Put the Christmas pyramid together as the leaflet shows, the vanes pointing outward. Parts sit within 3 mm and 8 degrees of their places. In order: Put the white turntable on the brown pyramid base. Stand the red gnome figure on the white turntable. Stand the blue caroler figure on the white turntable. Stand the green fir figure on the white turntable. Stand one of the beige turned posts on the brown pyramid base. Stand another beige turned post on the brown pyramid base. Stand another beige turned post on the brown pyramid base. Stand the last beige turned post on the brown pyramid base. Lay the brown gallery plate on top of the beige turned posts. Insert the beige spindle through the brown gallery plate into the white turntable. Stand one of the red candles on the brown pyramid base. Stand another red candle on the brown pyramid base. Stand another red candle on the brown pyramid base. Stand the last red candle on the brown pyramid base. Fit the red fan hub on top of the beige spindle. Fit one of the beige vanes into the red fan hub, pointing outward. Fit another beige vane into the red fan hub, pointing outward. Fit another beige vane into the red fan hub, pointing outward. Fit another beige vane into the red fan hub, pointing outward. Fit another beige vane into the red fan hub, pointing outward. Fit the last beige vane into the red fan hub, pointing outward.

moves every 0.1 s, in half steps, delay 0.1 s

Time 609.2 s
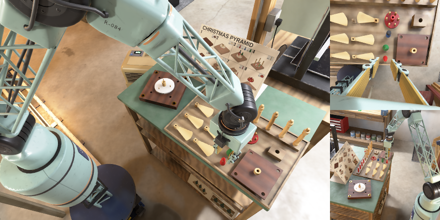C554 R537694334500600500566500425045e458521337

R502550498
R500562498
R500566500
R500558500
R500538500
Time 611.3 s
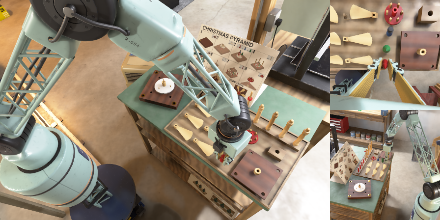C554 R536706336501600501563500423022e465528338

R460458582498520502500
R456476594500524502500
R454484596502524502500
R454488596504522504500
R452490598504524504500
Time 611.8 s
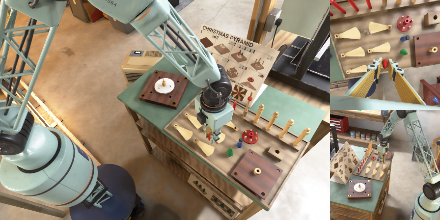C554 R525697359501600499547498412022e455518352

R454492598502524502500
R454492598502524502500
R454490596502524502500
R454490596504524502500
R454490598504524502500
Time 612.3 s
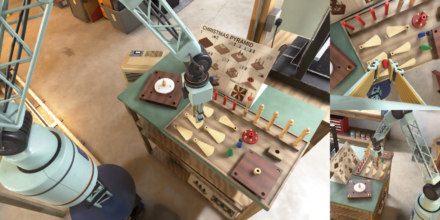C554 R513694385501600498526498403022e447513368

R454490598504524504500
R454492598504524504500
R454492596502524502500
R454490596502524502500
R452492598504524502500
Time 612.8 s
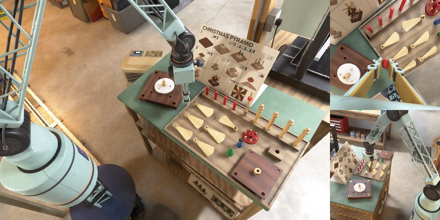C554 R501692411501600499504498400022e439511383

R454492598504522502500
R454492598504522502500
R456494596504524502500
R458502590504522502500
R467516572504516502500
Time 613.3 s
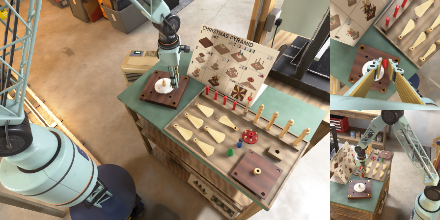C554 R489690436501600499482499402022e430510398

R478530549502512502500
R489532525
R496524508504502502500
R500512500
hold
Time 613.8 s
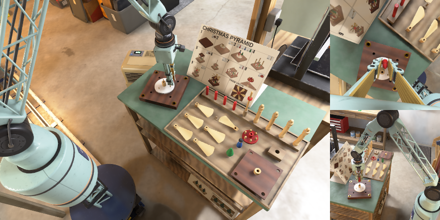C554 R484696445500600500474500403022e430514406

hold
hold
R500502500
R496504500
R494506502
R494508502
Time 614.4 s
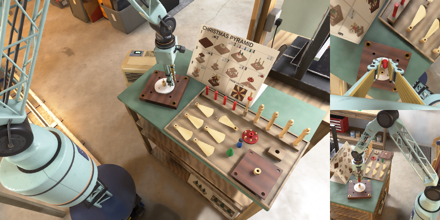C554 R484697445500600500475500403022e431514406

R494510502498500500500
R494510500
R494508502
R494508500
R494510502
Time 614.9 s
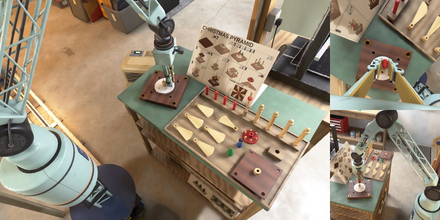C554 R483699446500600499475499403022e431515408

R496510502
R496510500
R498510500
R500510500
R500510500
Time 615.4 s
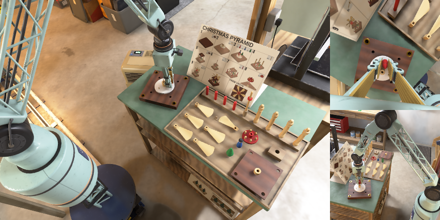C554 R482702446500600499475499403022e432517410

R500510500
R500510500
R500508500
hold
hold
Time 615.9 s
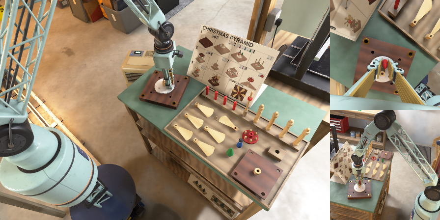C554 R482704446500600499475499403022e433518411

hold
R500500500500500500513
hold
hold
hold
R500492500
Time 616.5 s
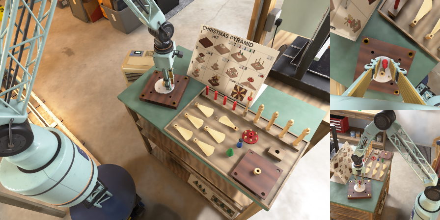C554 R482704446500600499475499403036e433518410

R500480500
R500454500
R500426500
R498400498
R498390494
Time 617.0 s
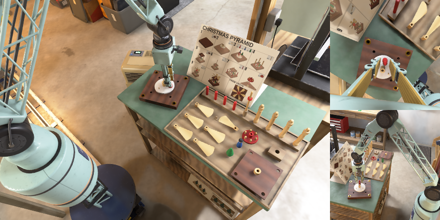C554 R482695446500600500475500403036e428513407

R499392482498498502500
R500396464498496502500
R502414446498494502500
R501444430498494502500
R501476430498494502500
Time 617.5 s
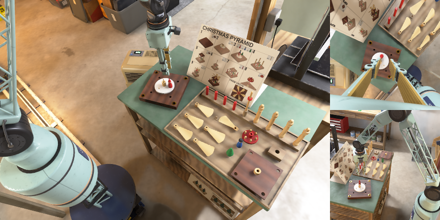C554 R481668439501600500477500403036e414497393

R501494440498494502500
R512504447498494502500
R529510445496492502500
R551514434496492500500
R569518427498490500500
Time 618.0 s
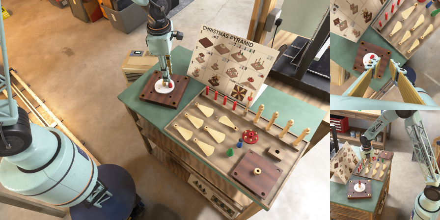C554 R484665423500600500483500401036e414494383

R578518420500488500500
R582520420498488500500
R582518420498490498500
R584520422498490496500
R585518422498488496500
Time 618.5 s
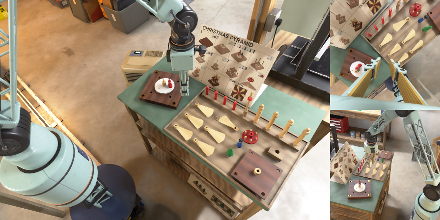C554 R506670401498600501494501400036e431502372

R585520424498488496500
R585518426498490496500
R585520424498490496500
R585518424498488496500
R587518424498488496500
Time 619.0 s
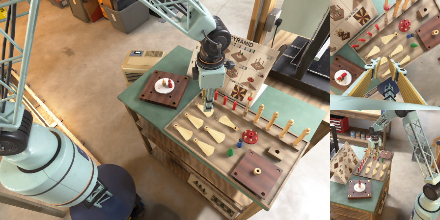C554 R526675382498600501504501400036e444509364

R585520424498490496500
R587524424498490494500
R583532428498490494500
R579542432498490496500
R565552443498492496500
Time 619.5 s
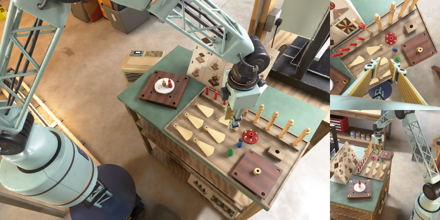C554 R548681363498600501514502401036e458522353

R546558462498494494500
R525552479498496494500
R510538494
R502522500
hold
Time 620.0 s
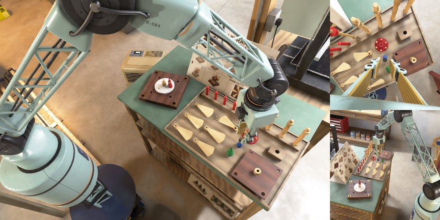C554 R559693353498600501519501402036e469534348

R500502502
hold
hold
hold
R500512500
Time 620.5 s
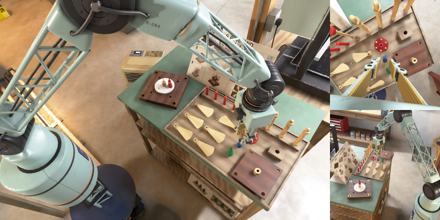C554 R559695353500600500519500402036e469533349

R500526500
R500548500
R500560500
R500564500
R500556500
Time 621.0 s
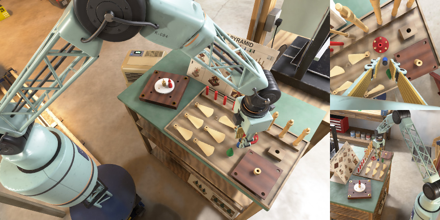C554 R559707353499600500519500402036e474541349

R500538500
R500524500
R500510500
hold
hold
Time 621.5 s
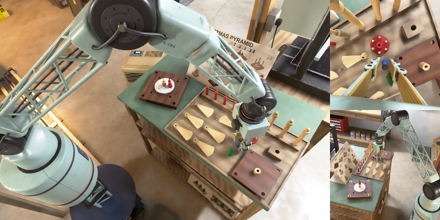C554 R559713353500600500519500402036e477544349

R500500500500500500476
hold
hold
hold
hold
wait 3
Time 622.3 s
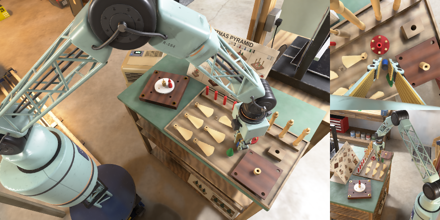C554 R559713353500600500519500402023e477544349

R500498500
R500486500
R496470504
R481448519500498500500
R464436536500496500500
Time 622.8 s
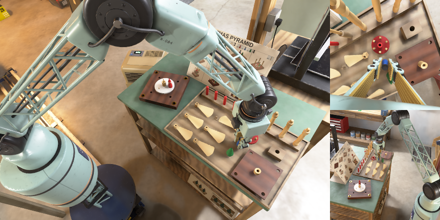C554 R558707355500600501519501402022e473539350

R444442555498494500500
R431458569498492502500
R424474580500492504500
R422480580500492506500
R422484580502492504500
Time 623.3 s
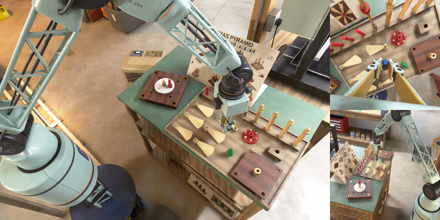C554 R540696373502600499526499403022e460524361

R420486580502492504500
R420486580502492504500
R420486580500492504500
R422486580500490504500
R420486582502492504500
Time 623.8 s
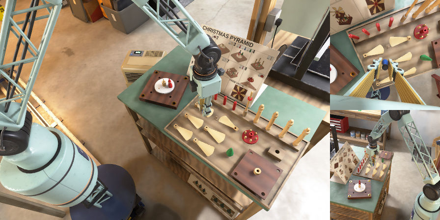C554 R521693392502600499532498405022e450516371

R420488582502492506500
R422488582502492506500
R422486582502492504500
R420486580502492504500
R420486582502490504500
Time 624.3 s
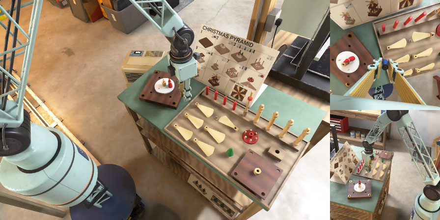C554 R500689413502600499539499408022e437509384

R422486582502492504500
R420490582502492504500
R422492582502492504500
R422502580502492504500
R427516573502492504500
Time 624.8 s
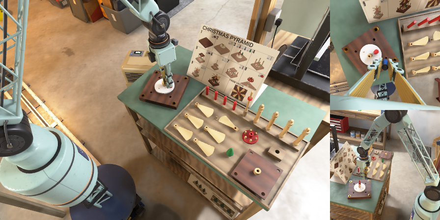C554 R476686436501600499547498412022e421504399

R445536557
R466548538504496504500
R485544519
R494530506
R500516500
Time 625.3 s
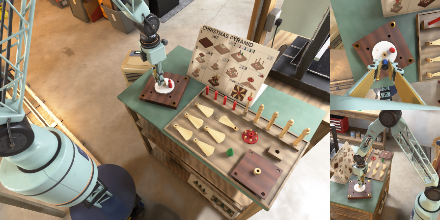C554 R468695445500600500550500413022e422509408

hold
hold
hold
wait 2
R498502500
R498504498
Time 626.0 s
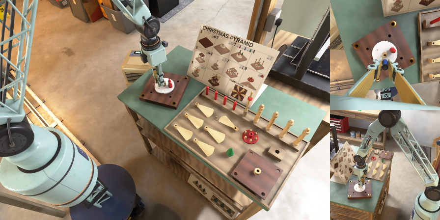C554 R468696445500600500550501413022e422509408

R496506498
R496508498
R494510496
R494510496
R494508496
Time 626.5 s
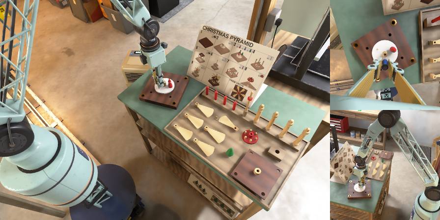C554 R467698445500600500550500413022e423510409

R494508496498500500500
R494510496
R496510498
R498510500500500498500
R498510500
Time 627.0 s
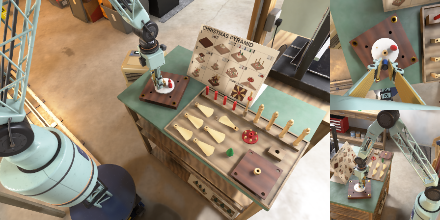C554 R465700444500600500550500413022e423511410

R498512500
R500512498
R502510500
R502508500
R500506500
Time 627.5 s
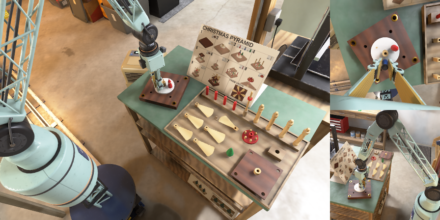C554 R465703444501600500550499413022e425513411

hold
hold
hold
hold
R500500500500500500513
hold
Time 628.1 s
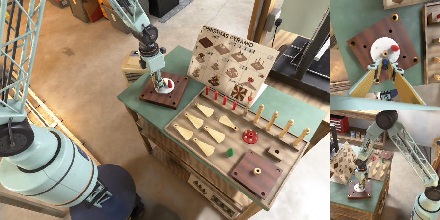C554 R465704444501600500550499413022e425513412

hold
hold
hold
hold
R500492500
R500480500
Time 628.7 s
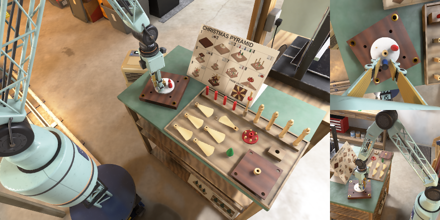C554 R465704444501600500550499413036e425513412

R500456500
R500428500
R500406498
R500392496
R499394484500498502516
